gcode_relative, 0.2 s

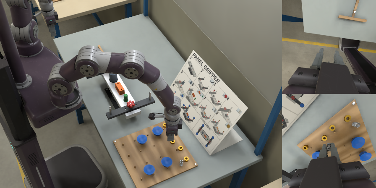R 403 -479 70, 1 -1 -100, -58 -82 0, 15. L 261 407 167, 0 0 -100, -21 -98 0, 37. Base. Camera -271 -1192 1448, 39 54 -74, 82 -58 0

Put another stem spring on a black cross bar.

T1 G91 G1 X8.7 Y39.5 Z20.0 A0.0 B0.3 C6.6 S0.0
T2 G91 G1 X0.2 Y0.5 Z-0.2
